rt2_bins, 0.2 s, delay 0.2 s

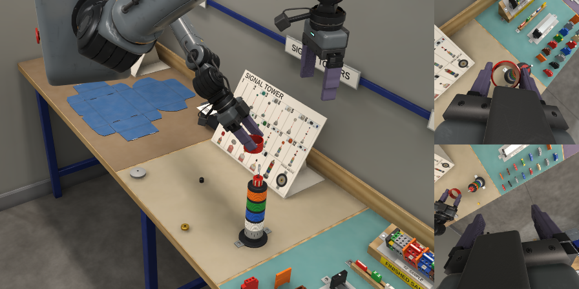R 446 -295 644, 0 0 -100, 0 -100 0, 94. L 438 11 308, 55 -40 -73, -58 -81 0, 54. Base. Camera -47 -1212 1160, 24 80 -55, 96 -28 3

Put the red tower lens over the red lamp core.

0 128 128 128 128 128 128 0 126 109 125 128 128 128 121 128 128 128
